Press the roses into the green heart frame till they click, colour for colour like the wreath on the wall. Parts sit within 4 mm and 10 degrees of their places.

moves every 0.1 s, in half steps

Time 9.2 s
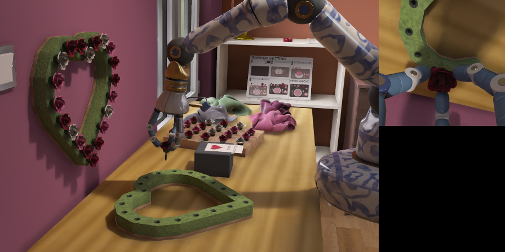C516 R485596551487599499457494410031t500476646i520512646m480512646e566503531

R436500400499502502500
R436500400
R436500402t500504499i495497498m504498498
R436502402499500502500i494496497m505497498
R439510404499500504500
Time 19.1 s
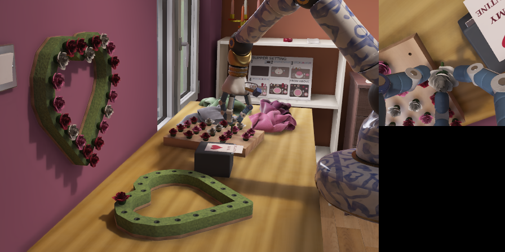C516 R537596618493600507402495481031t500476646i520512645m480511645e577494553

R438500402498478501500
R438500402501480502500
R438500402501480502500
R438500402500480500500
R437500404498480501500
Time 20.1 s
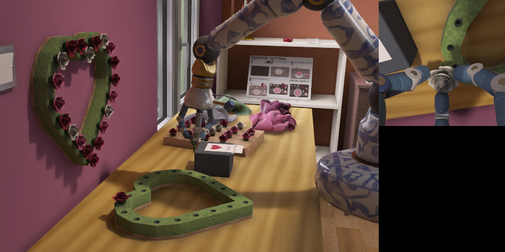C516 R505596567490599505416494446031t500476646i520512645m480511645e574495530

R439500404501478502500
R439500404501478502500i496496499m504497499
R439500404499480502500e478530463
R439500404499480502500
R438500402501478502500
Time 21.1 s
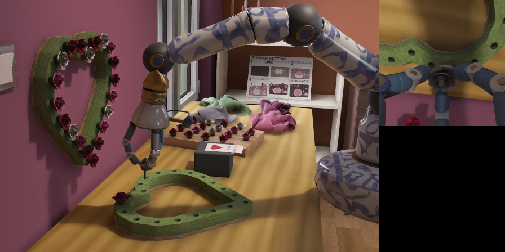C516 R472596516487599501442493419031t500476646i521511646m480511646e560516515

R446520414501482502500
R462540438499486502500
R477554467
R490546488
R497532497
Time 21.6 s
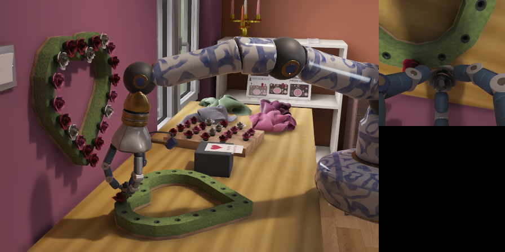C516 R464605502486599500450493414031t500476646i520511646m480511646e552533513

R500516500
hold
R501500502
hold
hold
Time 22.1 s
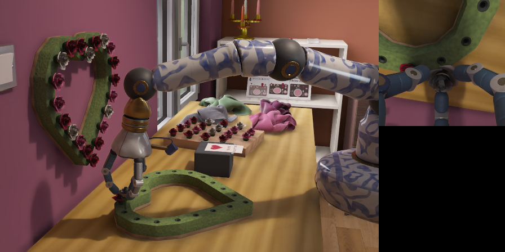C516 R464608502486599500450493414031t500476646i520512646m480511646e552533513

R498504501
R496510501
R496520501
R499526502
R501520502
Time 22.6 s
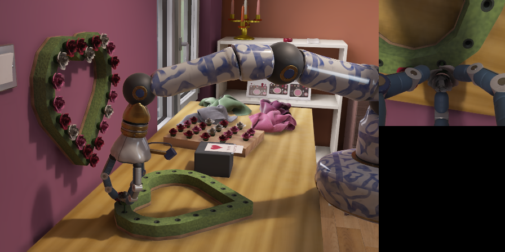C516 R463612502486599500450493414031t500476646i520512646m480511646e551536513

R500508500
hold
hold
R498510501t500503499i496498498m504498498
R498520501t500501500i499499500m501499500
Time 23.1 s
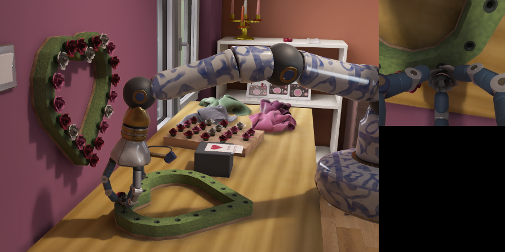C516 R463614502486599500450493414031t500476646i521512646m479511646e551537513

Rt500499500i501500500m499500500
R498500501t500499500i501501500m499501500
R498484501t500498500i502501500m499501500
R498476501t500498500m498501500
R500482500
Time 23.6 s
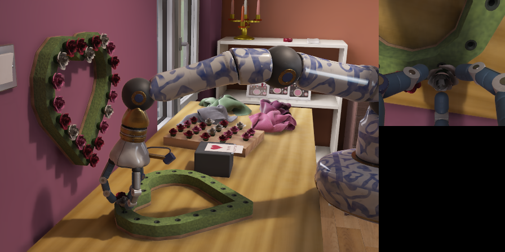C516 R463613502486599500450493414036t500474646i523513646m478512646e551537513

Ri502501500m498501500
Rt500499500
Rt500499500m499501500
R500498500t500502500i498499500m503499500
R500494500t500508500i493496500m508496500
R500490500t500511500i490494500m510494500
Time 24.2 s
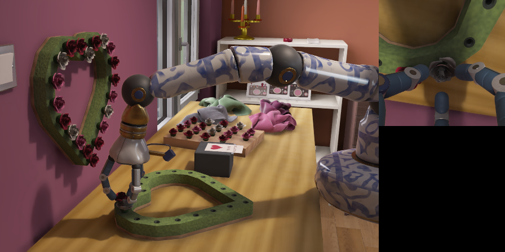C516 R463612502486599500450493414031t500477646i521512646m480511647e551537513

R500490500t500511500i490494500m509495500
Rt500505498i493496497m508496497
R500508500t500501500i499499500m502499500
R500520500t500502500i497498499m503498499
R500530500t500509496i489494494m511493494
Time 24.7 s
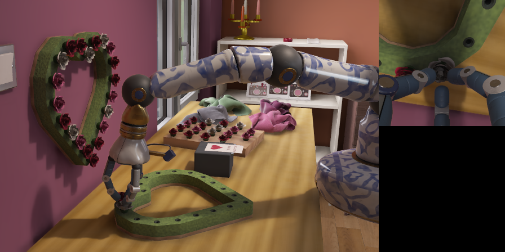C516 R463612502486599500450493414014t500484646i513508645m488507646e551537513

R498536501t500505498i493496497m506496497
R496536501i494496498m503499499
hold
hold
R498508501t500502500i496497499m501500500e502502493
R501482504t500493501i505502501m492505502e505484494
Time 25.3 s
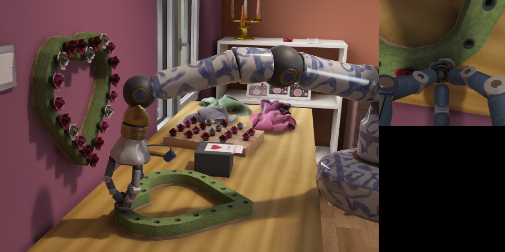C516 R463612502486599500450492414012t500485645i513509645m490506645e551538513

R510460518500502500500t500483501i515507501m482510502e513458494
R522448537500506500500t500480501i518510502m480512502e521438500
R538466562500512500500i514508501
R551486583500516500500
R561496596499518498500
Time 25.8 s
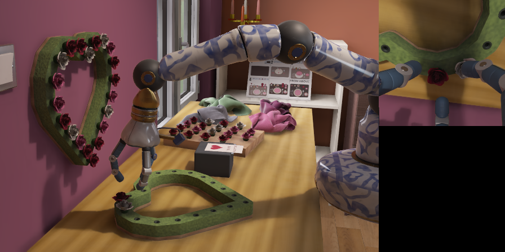C516 R470605514486599500444492418053t500465647i530517647m471517647e557521514

R562498600501518498500
R562500600501520498500
R562500600501520498500
R562500600499518498500
R562502598499518498500e520466530
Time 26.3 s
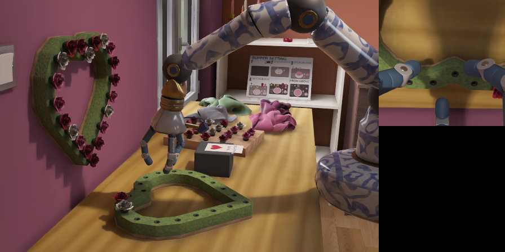C516 R486605540487599502431492428055t500464647i531518647m470518647e565506522

R562500598501520498500
R560500599501520498500
R560500599501518498500
R560500601499518498500
R562500598499518498500
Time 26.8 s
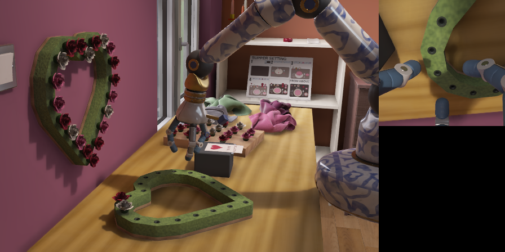C516 R502605566488599504420493441055t500464647i531518647m470518647e570499532

R562500598499520498500e509490537
R562502598501520498500
R562500598501518498500
R562500598499518498500
R562500598499518498500
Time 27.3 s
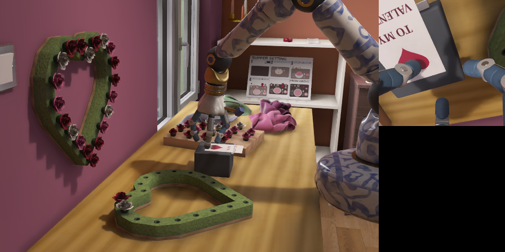C516 R516605589490599505411493454055t500464647i531518647m470518647e573496543

R561500596501518498500
R562500598501520498500e500506542
R562502598499520498500e497510545
R562502598499518498500e499512551
R562500600499518498500e504514553
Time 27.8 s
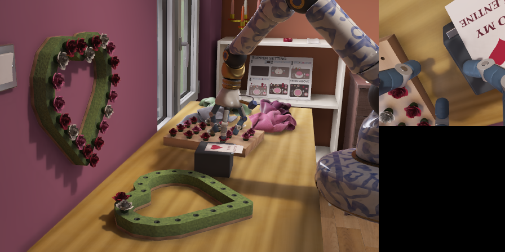C516 R532606615492600506405494470055t500464647i531518647m470518647e573498556

R561500596499518498500
R559500597502518499500
R559502595502518499500
R556508587502518499500
R548512573499514498500
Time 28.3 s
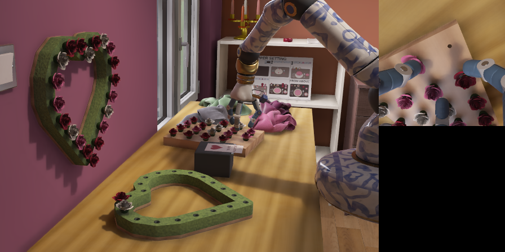C516 R549606642494600507401495488055t500464647i531518647m470518647e575503571

R532520551500510500500
R520526530500506500500
R508520512
hold
hold
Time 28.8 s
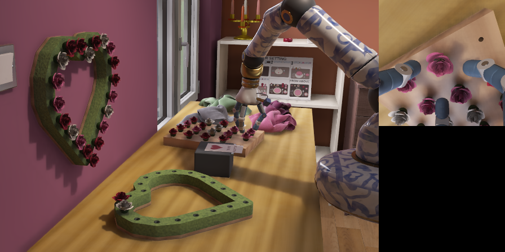C516 R554611650495600506400495493055t500464647i531518647m470518647e575507578

hold
R500516500t500506500i495497500m505497500e489510499
R502532499t500511500i490494500m510494500
R500536500t500512500i490494500m510494500
R500528500t500503499i496498499m504497499
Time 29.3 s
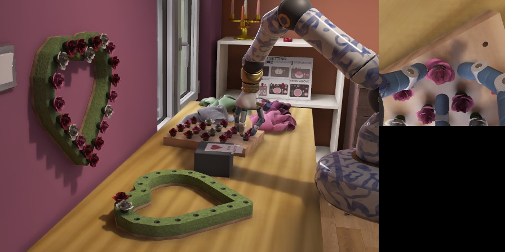C516 R554616650495600507400496493037t500474647i524514647m477514647e573510579

R500518500t500505498i493496497m507496497
Rm506496497
R500504500i496497499m504497498
Ri496497499m504498499
Rt500505499m504497499
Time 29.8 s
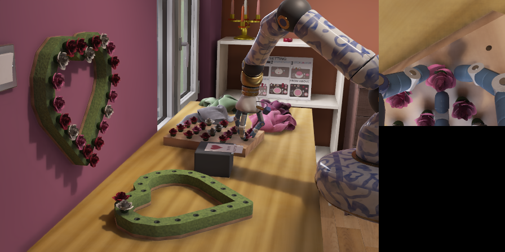C516 R554618650495600507400495493032t500475646i521512645m480512645e573511580

R500496500
R500476500t500504499
R499454498
R499430496
R495418491500498500500
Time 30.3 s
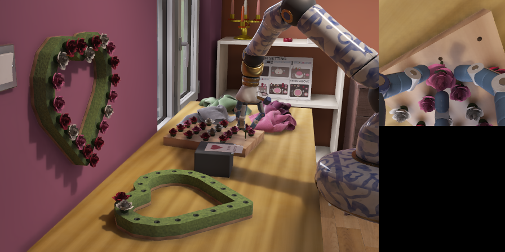C516 R554607649495600507400495493032t500476646i521512646m480512646e575507577

R479422465500494500500
R465438435500488500500
R452466412500484500500e502464432
R450488405500482500500
R447498401499482498500
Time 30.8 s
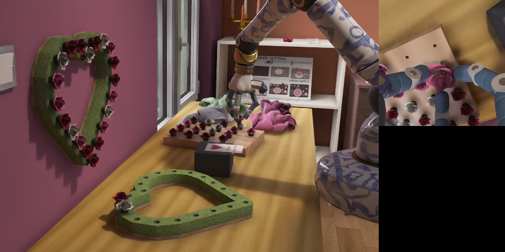C516 R544596630494600507402495480032t500476646i521512646m480511646e577496562

R446498399499482498500
R446500399500482500500
R447502401498482501500
R446500399498480501500e499492450
R444500400498480501500i497496499m504496498
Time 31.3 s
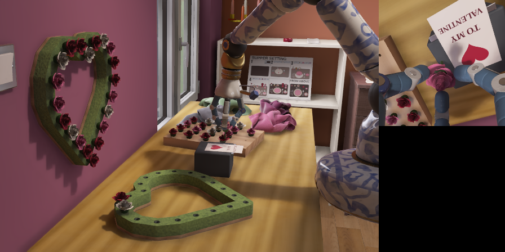C516 R530597604493600506407496464032t500476646i521512646m480511646e578492548

R444500400500482500500
R447500403500482500500
R449500401498482501500
R446498399498482501500
R447500401500480500500e491508457
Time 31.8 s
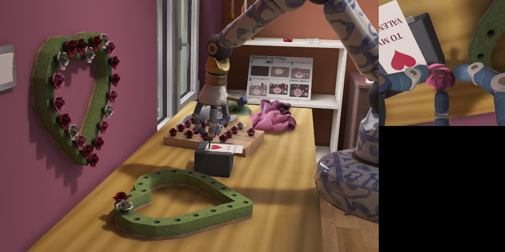C516 R517596580492600505413496451031t500475646i521512646m481511646e578491537

R447500401500480500500e488510455
R446500399498482501500
R447500401498482501500
R446500399498482501500
R447500401500482500500
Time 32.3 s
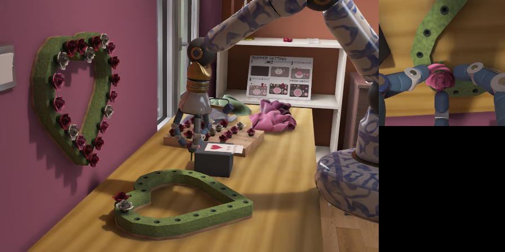C516 R503596554492600503423496437031t500475646i521512646m481511646e575495527

R449500401500482500500
R449500401499480502500e482528462
R446500399499480502500
R446500399498482501500
R447500401500482500500
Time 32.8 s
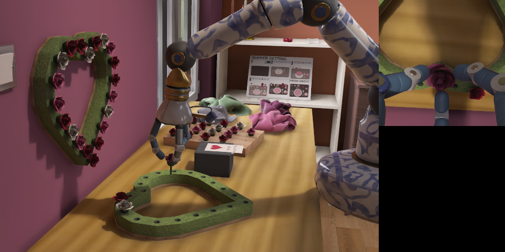C516 R490596528492600502434496425031t500475646i521512646m481511646e569503517

R449500401500480500500
R449500401499480502500
R447502403499482502500
R448510405498482501500
R454522412498484501500
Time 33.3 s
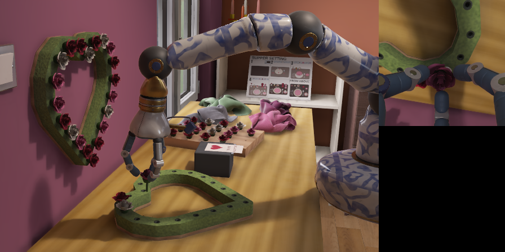C516 R475598500492600501450497414031t500475646i521512646m481511646e560518510

R469540439499488502500
R482552468499494502500
R493548490
R498534499
R500518500
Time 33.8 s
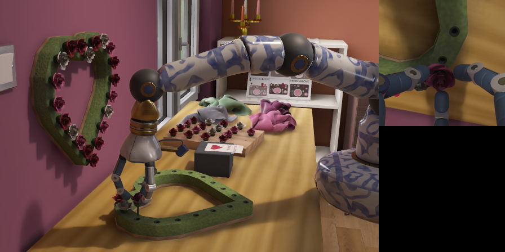C516 R471608494491600500453496412031t500475646i521512646m481511646e555530508

hold
hold
R501498502
hold
R498502499
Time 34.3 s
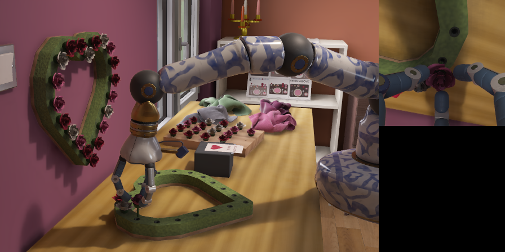C516 R471609494491600500453496412031t500475646i521512646m481511646e555530508

R495508497
R498520499
R500526500
R501520502t500505498i498497499m503495498
hold
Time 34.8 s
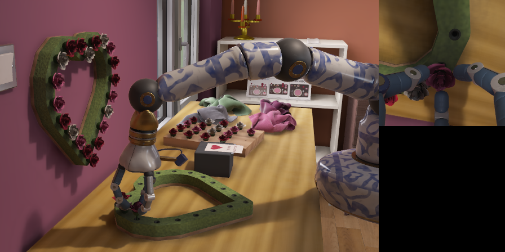C516 R471613493491600500453496412031t500475646i521512646m480511646e554533508

hold
R500498500
hold
hold
R500510500t500503499i499498499m502498499
R498520501t500500501i499500500m501500500e498514492
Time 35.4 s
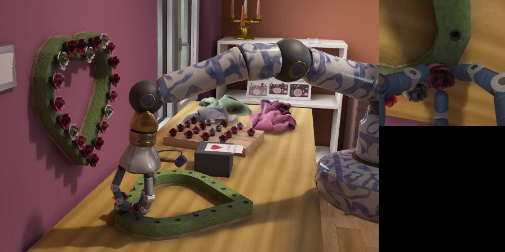C516 R471615493491600500453496412032t500475646i521512646m480510646e554533508

Rt500499500i501501500m499500500
R500500500t500498500i502501500m498501500
R502486501t500498499i502501500m497501500
R502478501
R502482499
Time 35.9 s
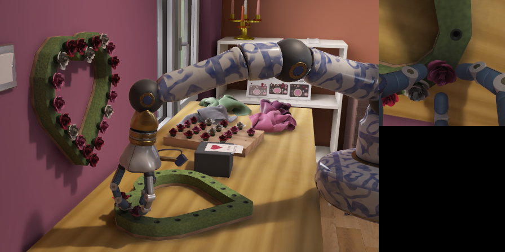C516 R471613494491600500453496412037t500472646i523513646m477512646e554533507

R500492500t500499500i501501500m498502500
Rt500499501
Ri501501501m498502501
Rt500501501i498499501m501500501
R500494500t500507500i493496500m507496500
R500488500t500512500i489494500m510494500
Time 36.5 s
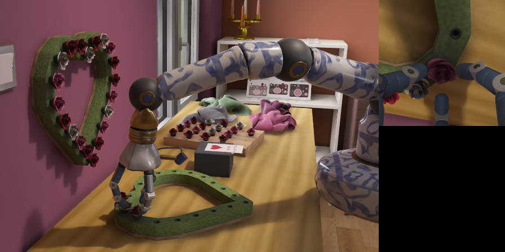C516 R471612494491600500453496412036t500473647i522513647m477513647e554533507

Rt500512500i490494500m510494500
Rt500506498i492496497m507496497
R500508500t500502500i498499500m501499500
R500520500t500503499i496498498m503498499
R500528500t500506499i494496498m506497498
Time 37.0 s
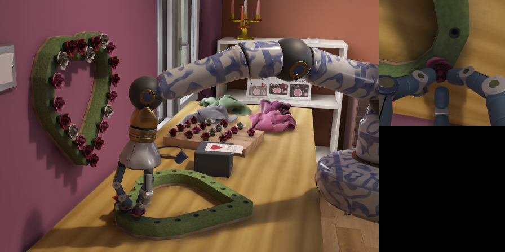C516 R471612493491600500453495412015t500484646i513508646m486507646e554533507

R499534502
R497536503t500505498
hold
hold
R497508503t500502499i496497499m501499499
R499484504t500493500i505502501m493504501
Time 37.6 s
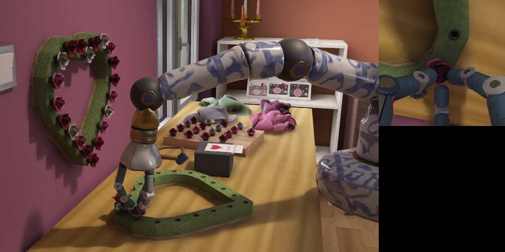C516 R471612493491600499453495412012t500485646i512508645m489506645e554533508

R506462519502504499500t500484501i515507501m484510502
R519450536500506500500t500480501i518510501m480512502
R534464563500510500500
R545484586500514500500
R551496597500516500500e534430521
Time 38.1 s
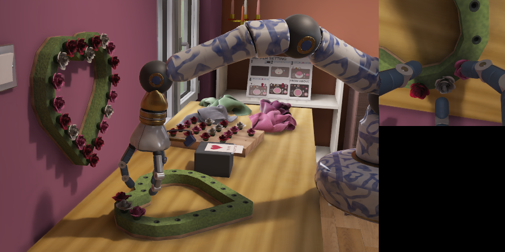C516 R477605506491600500447495415053t500465646i529517646m470518646e560518511

R553498599500518500500m499500500e530442522
R554500601502518499500e527450525
R555500602502518499500e524456530
R553500603501518498500
R554500601501518498500
